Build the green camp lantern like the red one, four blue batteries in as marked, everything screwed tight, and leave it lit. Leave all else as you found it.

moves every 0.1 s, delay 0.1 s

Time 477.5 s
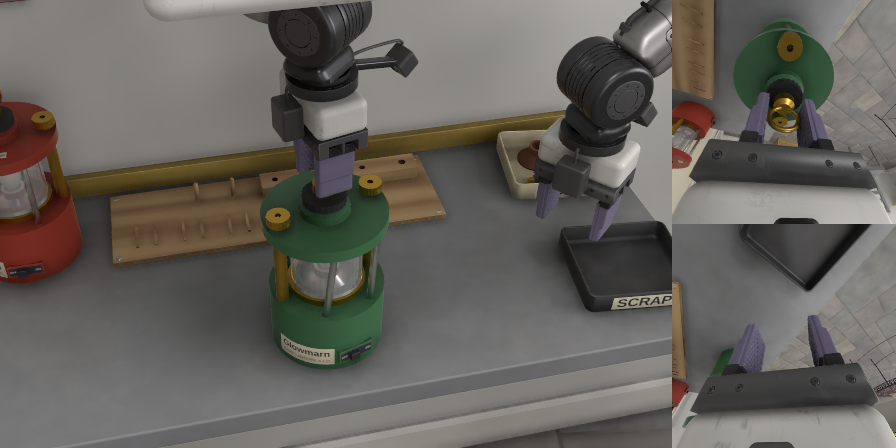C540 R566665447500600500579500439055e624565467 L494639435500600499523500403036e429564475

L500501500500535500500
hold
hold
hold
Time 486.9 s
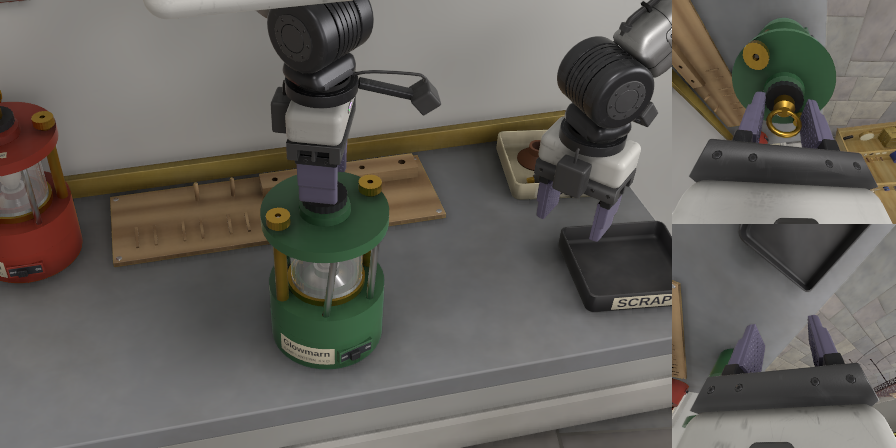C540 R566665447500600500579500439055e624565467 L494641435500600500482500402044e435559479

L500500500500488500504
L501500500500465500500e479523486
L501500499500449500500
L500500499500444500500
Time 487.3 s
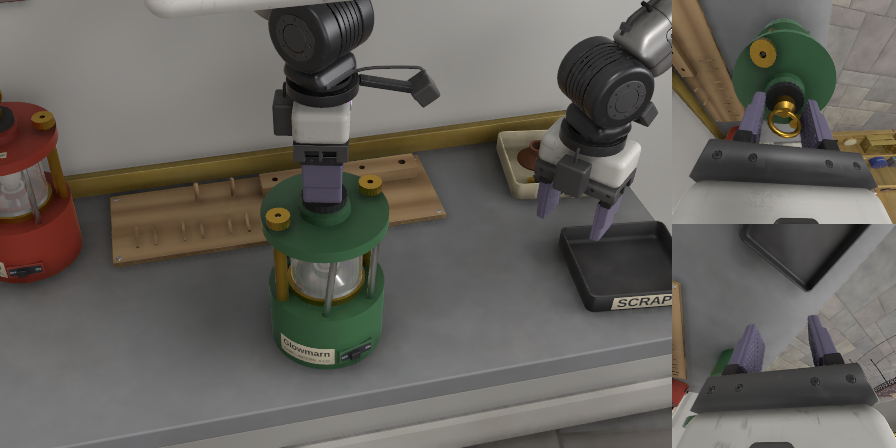C540 R566665447500600500579500439055e624565467 L494641435500600500515500401048e428567474

L500500501500444500500
L500501501500443500500
L500501500500443500500e479533467
L500500499500443500500
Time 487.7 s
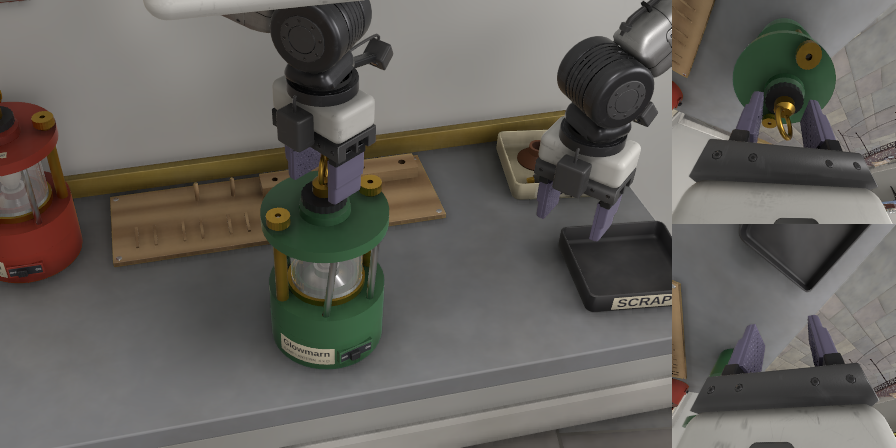C540 R566665447500600500579500439055e624565467 L494641435500600499584500445048e418580461

L500500500501444500500
L500500501501444500500
L500501500500444500500
L500501499500443500500
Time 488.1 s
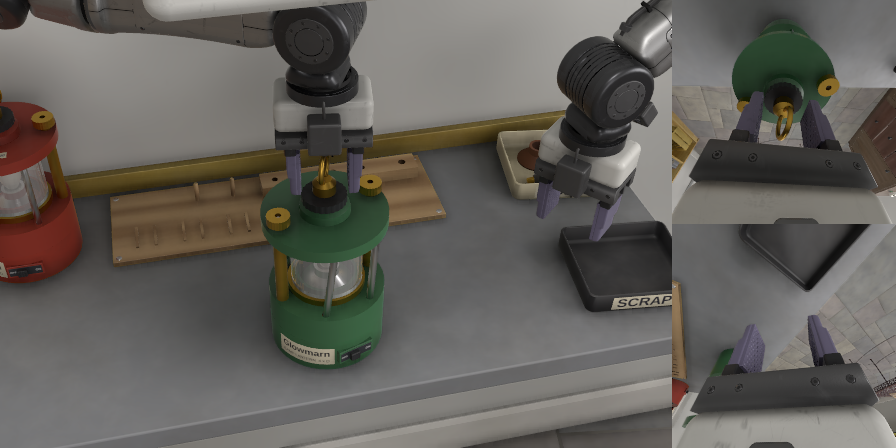C540 R566665447500600500579500439055e624565467 L494641435501600500597500524048e413592447

L500500500500443500500
L500500500500444500500
L500500500500444500500
L500500500501443500500
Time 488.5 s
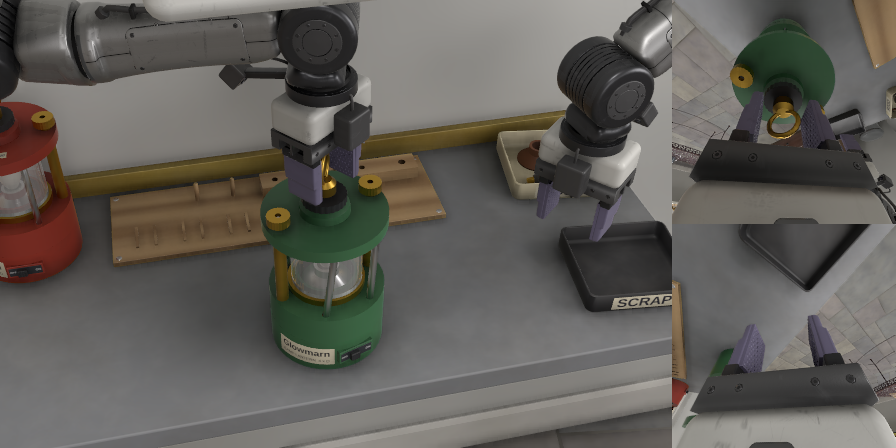C540 R566665447500600500579500439055e624565467 L494641435501600500547500588048e412601430

L500500500501443500500
L500501500500444500500
L500500500500444500500
L500500500500444500500
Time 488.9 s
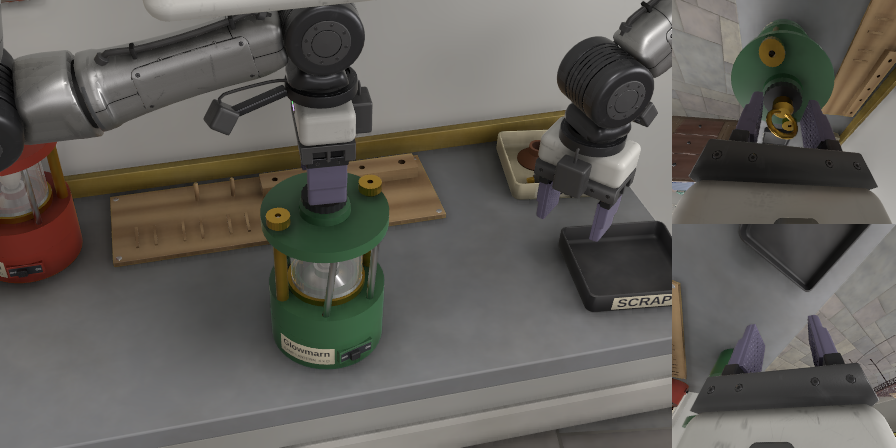C540 R566665447500600500579500439055e624565467 L494641435500600500466500594048e417609412

L501500500500443500500
L500500500500443500500
L500500499500444500500
L500500500500444501500
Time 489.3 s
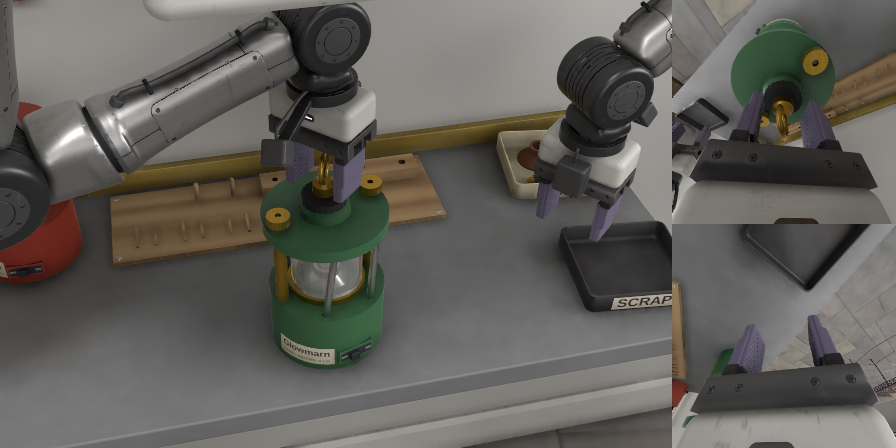C540 R566665447500600500579500439055e624565467 L494641435500600500407500538048e426613394

L501500500500444501500
L501500500501444500500e532499462
L500500500501444500500
L500500500501443500500
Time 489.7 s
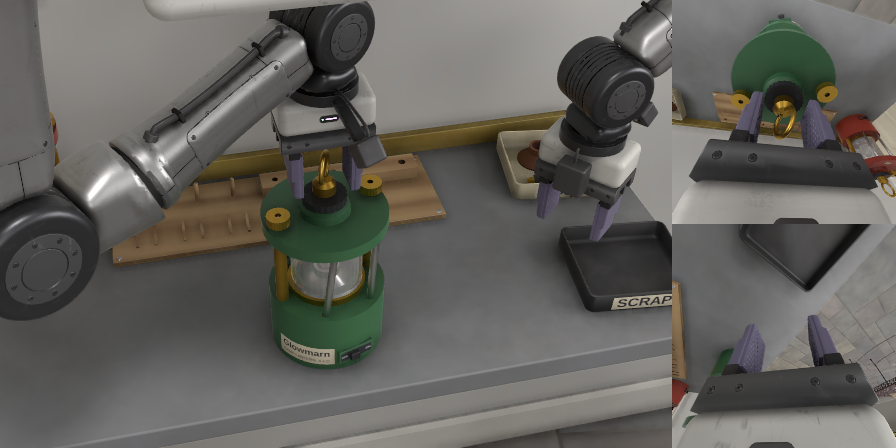C540 R566665447500600500579500439055e624565467 L494641435500600500410500457048e440613377

L501500500500443500496e540492467
L501500500500444500500
L500500501500457501486
L500500500500478501500
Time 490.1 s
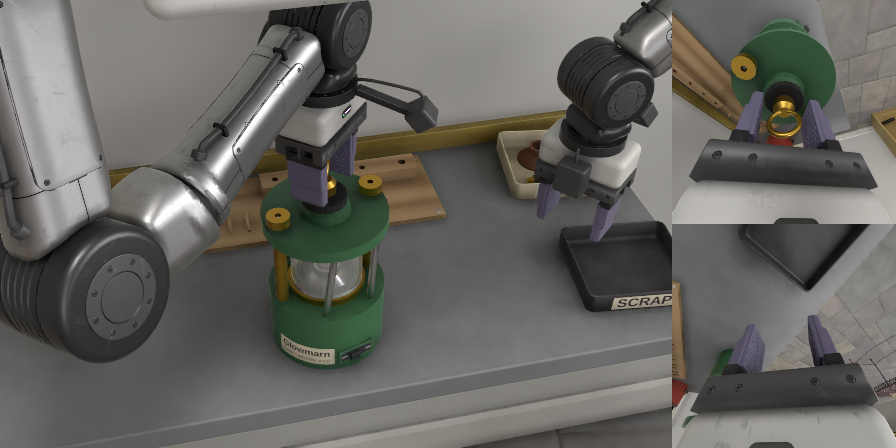C540 R566665447500600500579500439055e624565467 L494641435500600499470499405045e456609364

L500499500501494500500
L500499501501500500495
hold
hold
